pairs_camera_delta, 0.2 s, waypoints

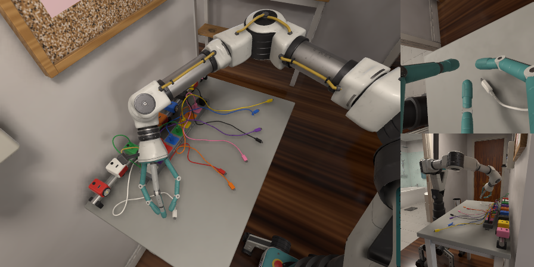R -101 214 610, 17 98 10, -11 -8 99, 27, tips 0 -19 200, 17 10 200, -17 10 199. Base. Camera 681, -4 -62 -79

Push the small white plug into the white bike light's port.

position x=+3 y=+0 z=+4 rotation rx=+2.8 ry=+0.0 rz=+0.5 grip=-1 thumb thumb_x=+0 thumb_y=+0 thumb_z=+0 index index_x=-1 index_y=+0 index_z=+0 middle middle_x=+0 middle_y=+0 middle_z=+0 | base forward=+0 left=+1 turn_left=+0.0
